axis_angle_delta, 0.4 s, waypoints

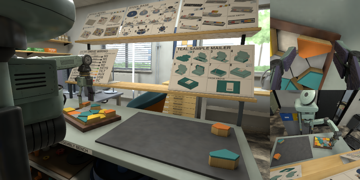R 700 308 73, 0 1 -100, 100 -5 0, 73. Base. Camera 11 -396 310, 87 45 -18, 46 -89 1

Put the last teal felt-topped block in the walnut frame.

position: -3.7 -14.0 2.1; rotation: 0.01 0.04 -1.00 7.6; gripper: 9.7
base: 0.0 0.0 0.0
